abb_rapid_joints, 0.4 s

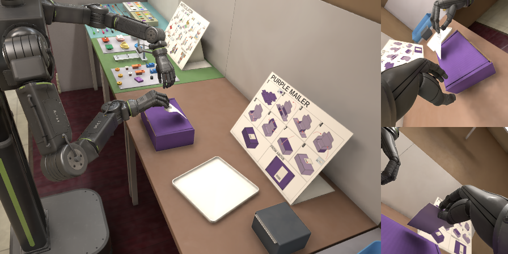R joints 5 42 -48 121 -68 -55 98, 490 -151 165, 87 5 -50, 50 -5 86, 0, tips 13 35 104, 21 42 104, 3 45 104, -10 40 102, -23 41 92. L joints 72 30 -83 82 96 -55 -40, 544 37 141, 3 2 -100, -11 99 2, 37, tips 13 -14 104, 18 -64 105, 4 -64 105, -10 -64 102, -23 -66 92. Torso joints 773. Base. Camera 152 -1111 807, 34 73 -59, 92 -39 6
T_ROB_R: MoveAbsJ [4.8,41.6,-48.4,121.3,-68.2,-55.4,98.2], vmax, fine, tool0;
T_ROB_R: g_MoveTo 0.0;
T_ROB_R: Set_thumb [13.1,35.0,104.0];
T_ROB_R: Set_index [20.6,41.8,104.2];
T_ROB_R: Set_middle [3.5,45.0,104.5];
T_ROB_R: Set_ring [-10.3,40.0,101.6];
T_ROB_R: Set_little [-22.6,40.9,91.6];
T_ROB_L: MoveAbsJ [72.0,30.3,-82.9,82.4,95.6,-55.4,-40.0], vmax, fine, tool0;
T_ROB_L: g_MoveTo 36.9;
T_ROB_L: Set_thumb [12.8,-14.4,104.4];
T_ROB_L: Set_index [17.8,-63.7,105.2];
T_ROB_L: Set_middle [3.8,-64.1,105.2];
T_ROB_L: Set_ring [-10.4,-64.5,102.0];
T_ROB_L: Set_little [-23.0,-66.0,92.0];
Set_torso [772.5];
Set_base [0.0,0.0,0.0];

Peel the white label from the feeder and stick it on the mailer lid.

T_ROB_R: MoveAbsJ [4.6,36.3,-51.0,116.2,-73.8,-56.0,100.0], vmax, fine, tool0;
T_ROB_R: g_MoveTo 0.5;
T_ROB_R: Set_thumb [14.5,49.0,98.4];
T_ROB_R: Set_index [16.9,31.9,99.1];
T_ROB_R: Set_middle [3.3,40.1,102.2];
T_ROB_R: Set_ring [-10.3,39.8,101.5];
T_ROB_R: Set_little [-22.6,40.8,91.6];
T_ROB_L: MoveAbsJ [72.5,25.0,-82.9,77.9,94.6,-55.4,-38.8], vmax, fine, tool0;
T_ROB_L: g_MoveTo 37.1;
T_ROB_L: Set_thumb [13.0,-14.4,104.4];
T_ROB_L: Set_index [17.8,-64.6,105.3];
T_ROB_L: Set_middle [3.8,-64.3,105.3];
T_ROB_L: Set_ring [-10.5,-64.3,102.0];
T_ROB_L: Set_little [-22.9,-65.8,91.8];
Set_base [0.1,0.0,0.0];
